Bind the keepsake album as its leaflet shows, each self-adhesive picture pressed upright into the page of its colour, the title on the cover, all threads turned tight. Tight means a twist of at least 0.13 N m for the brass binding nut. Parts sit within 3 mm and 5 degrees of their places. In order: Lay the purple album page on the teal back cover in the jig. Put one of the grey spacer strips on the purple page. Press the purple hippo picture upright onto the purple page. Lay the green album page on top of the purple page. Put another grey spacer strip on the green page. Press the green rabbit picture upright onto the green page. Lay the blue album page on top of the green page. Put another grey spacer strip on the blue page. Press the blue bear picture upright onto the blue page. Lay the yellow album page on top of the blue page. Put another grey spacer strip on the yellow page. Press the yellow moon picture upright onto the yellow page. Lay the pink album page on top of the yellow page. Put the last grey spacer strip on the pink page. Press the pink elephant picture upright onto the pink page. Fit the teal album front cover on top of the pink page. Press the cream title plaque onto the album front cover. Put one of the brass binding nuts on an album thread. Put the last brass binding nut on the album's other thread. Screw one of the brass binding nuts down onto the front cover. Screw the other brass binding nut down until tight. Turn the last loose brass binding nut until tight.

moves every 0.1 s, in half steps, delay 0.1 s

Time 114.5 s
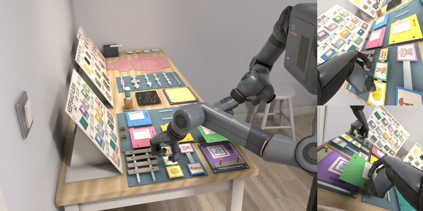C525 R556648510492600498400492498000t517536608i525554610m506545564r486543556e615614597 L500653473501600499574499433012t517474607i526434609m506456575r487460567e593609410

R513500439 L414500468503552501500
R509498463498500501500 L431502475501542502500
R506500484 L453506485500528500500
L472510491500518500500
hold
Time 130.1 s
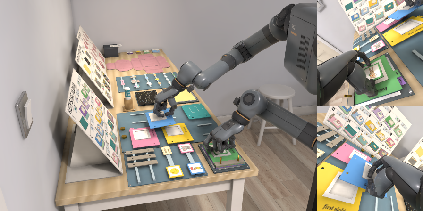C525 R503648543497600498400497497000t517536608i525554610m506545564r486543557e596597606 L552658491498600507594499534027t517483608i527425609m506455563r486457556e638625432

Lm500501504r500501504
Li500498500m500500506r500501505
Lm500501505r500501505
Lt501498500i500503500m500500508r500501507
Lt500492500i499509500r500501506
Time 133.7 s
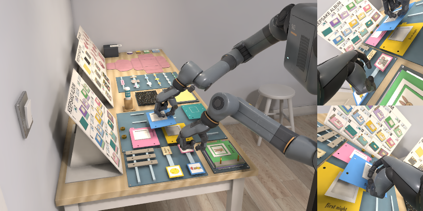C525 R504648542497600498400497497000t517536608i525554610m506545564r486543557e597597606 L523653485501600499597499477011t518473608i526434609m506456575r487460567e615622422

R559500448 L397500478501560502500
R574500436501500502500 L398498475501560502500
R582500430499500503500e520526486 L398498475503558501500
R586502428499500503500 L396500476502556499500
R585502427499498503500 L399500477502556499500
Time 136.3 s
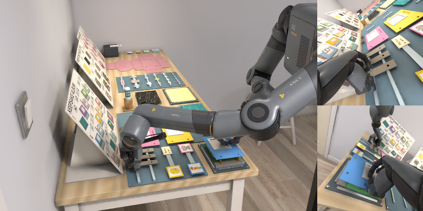C525 R560651490490599497401490496000t517536608i525554610m506545564r486543556e609620580 L475659475500600500537500407011t518473608i526434609m506456575r487460567e564594429

R501510502
R501506502
R500502500
hold
Li500499500
hold
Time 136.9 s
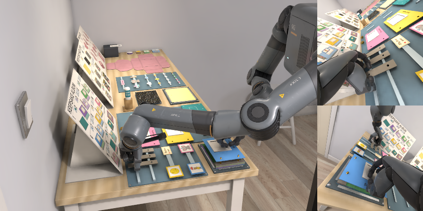C525 R560653490490599497401490496000t517536608i525554610m506545564r486543556e610620581 L475659475500600500537500407012t518473608i526434609m506456575r487460567e564594429

R500500500 Lt500497500i500503500
R500506500 Lt500495500i500505500
R500512500
R500514500 Li500505500
R500516500 Lt500499498i500504498
R500514500 Lt501490494i499511493m500500497r500500497
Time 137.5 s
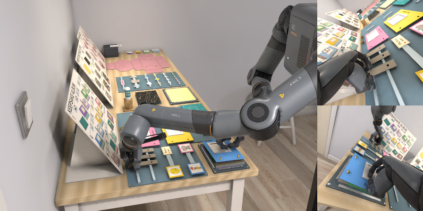C525 R560656490490599497401490496000t517536608i525554610m506545564r486543556e610620581 L475659475500600500537500407007t517471608i525438609m506456575r487460567e564594429

R500510500t505518489i499483487 L500498500t503481490i499518488
Rt502507497i500493496 L500488500t503478489i498519488m500500497r500500497
Rt500499500i500501500 L503476501t503476488i498521487m500500497r500500497
Rt500498500 L515460499t504476487m500500497r500500497
R501498502t500497500i500502500 L530452499m500500497r500500497
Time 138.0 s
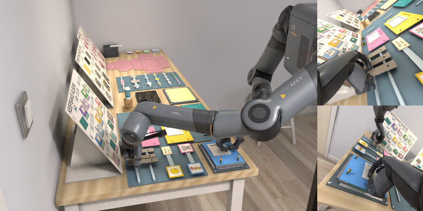C525 R559657490490599497401490496000t517536608i525554610m506545564r486543556e610620581 L476655475500600500537500407007t517471608i525439609m506456570r487460562e566594425

R503490501t500497500i500503500e494496501 L556462498t504476486m500500497r500500497
R500480500t500495500i501507500m500499503r500499502 L580480500
R490478507t500498500i500506499m500499506r500498506 L595492499m500500497r500499497
R480480518502500499500i500503499m500499507r500497507 L604498500
R464488537501500497500m500500506r500499506 L608502500m500500497
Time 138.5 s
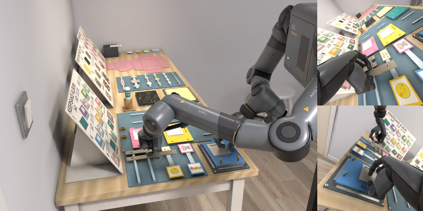C525 R558653492490599497401490496005t517531608i525561609m506544568r487541560e609620582 L494649475500600500537500407007t517471608i525439609m506456566r487459558e578599412

R449496551501502497500m500500505r500500505 L608502500i498521485m500499498r500499499
R437500563501502497500e487474544 L606500500
R429500569501502497500m500500502e485468547 L608500500
R426498573501502497500e486468546 L608502500501498497500
R427498574501502497500e487470542 L606502500
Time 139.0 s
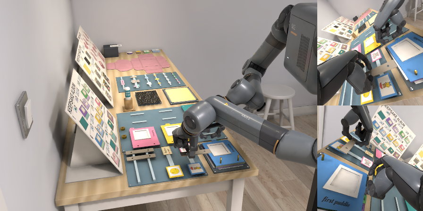C525 R540652509493600498400493498005t517531608i525561609m506544575r487540566e606612594 L527649474500600500538500407007t517471608i525439609m506455564r487458557e603602395

R429498574503502496500e487470537 L595500499
R428498572e487468533 L581500499
R433500565501502497500 L558500501499500498500
R444504555 L536500501
R461508539 L516500501
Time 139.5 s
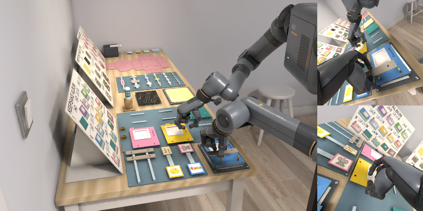C525 R523653527497600500400497499005t517531608i525561609m506544575r487540566e602605602 L546649474500600500538500408007t517471608i525439609m506455564r487458557e618600390

R478510524 L504500500
R490508511
R497504504502500499500
hold
hold
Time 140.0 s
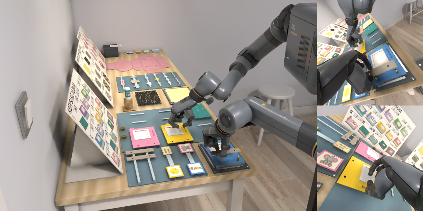C525 R519654530497600500400497499005t517531608i525561609m506544575r487540566e602604602 L546649474500600500538500408007t517471608i525439609m506455564r487458557e618600390

hold
hold
R501506502 L507502497
R501510502500498500500 L512504492498500501500
R503514501 L514506491
R501518502 L514506491497500499500
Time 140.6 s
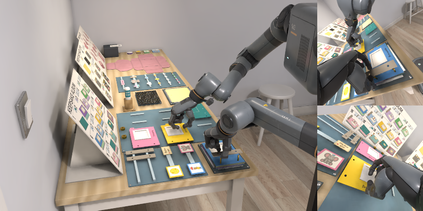C525 R519656530497600500400497498005t517531608i525561609m506544575r487540566e602604602 L548650473500600499538499408007t517471608i525439609m506455564r487458557e619599389

R501518502 L511506495
R501514502 L505506497
R500510500 L502508499
R500506500 L502510499
R500504500 L500510500
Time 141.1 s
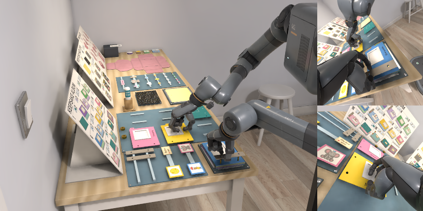C525 R520659531497600500400497498004t517532608i525561609m506544575r487540566e603605602 L550652472501600498538498408007t517471608i525439609m506455564r487458557e621599388

Rt501500500 L498510501
L498506501
hold
hold
Rt500502501i500497500 L500506500
Rt500504501i500495500 L500512500
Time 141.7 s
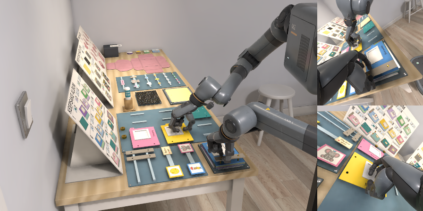C525 R520660531497600500400497498004t517532607i525561609m506544575r487540566e603605602 L550653472501600498538498408007t517471608i525439609m506455564r487458557e621599389

Ri500495500 L500514500
Rt500503500i500495500 L500514500
Rt500503500i500495500 L500512500
Ri500500499 L500510500t503481490i499517490r500499500
R501494502t501502498i500496497 Lt501493497i500506497
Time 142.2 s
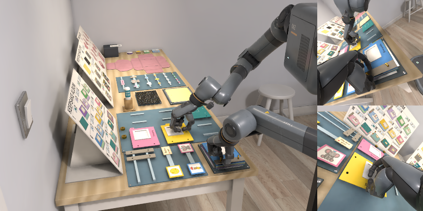C525 R520659530497600500400497498000t517536608i525555610m506544575r487540566e603605602 L550657472501600498538498408007t517471608i525439609m506455564r487458557e622600390

R499482503m500500499r500500499 Lt500501500i500499500r500501500
R487460506t500503498i499494498m500500498r500500498 Lt500502500r500501500
R477446511498498501500m500500497e481476516 L500498500t500503500i500497500
R464454522t501506498i500495497r500500498e476472516 L500488500t500504500i500495500m500501502r500500502
R453470527497500499500t501507497i499494496m500500498r500500498 L500476500t500502500m500500506r500501505
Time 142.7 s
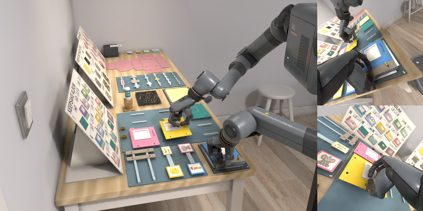C525 R516651532496600499400496497000t517535607i525554609m506544572r487540565e600601604 L550657472501600498538498408010t517473608i525437609m506455564r487458557e622600389

R458486524 L500468500498498501500m500501507r500502506
R472494516t501508496i499492495m500500499 L497466499500496500500m500501507r500501506
R488498508 L494478496500490500500m500500505r500500505
Rt501509496i499491495m500500499r500501499 L490492498500480500500t500502499i500498499
Rt501510495i499491494 L482498495500464500500t500507500i501492499m500500502r500500502
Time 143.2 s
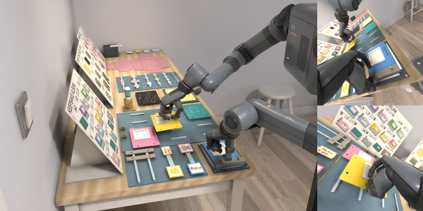C525 R509648537497600499400497497000t517536607i525554609m506544571r487540563e597599605 L549650472501600498544498410013t517474608i526434609m506456573r487460565e622600389

L477500493501452502500t500511502i501487502m500500501
Rt502512494i499489493m500500499r500500499 L472500491501444502500t500512504i501488504
L469500490498436501500
L466500489498434501500
Rt502513494i499488492m500500499r500500499 L467500491499434503500
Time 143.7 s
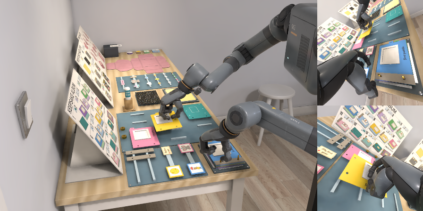C525 R509648537497600499400497497000t517536608i525554610m506544569r487541561e597599605 L543650470501600499578498437033t517487611i527420612m506456575r487460566e628609397

L467500491499432503500
Rt503514493i499487491m500500498r500500499 L467500491499432503500
L467500491499434503500
Rt503515492i499485490 L467504491499436503500
Rt503516491r500500499 L470512492498444501500
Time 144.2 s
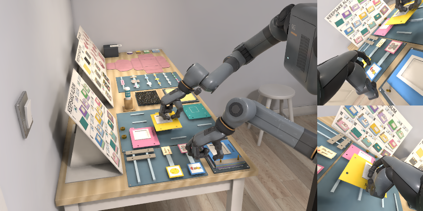C525 R509648537497600499400497497000t517536608i525554610m506544567r487541560e597599605 L534650467501600500600499495034t517489612i527419613m506456575r487460566e630621415

L475520494498454501500
Rt503517490i499484488m500500499r500501499 L485520496498468501500
L492518497500480500500
Rt504518489i499483487
hold
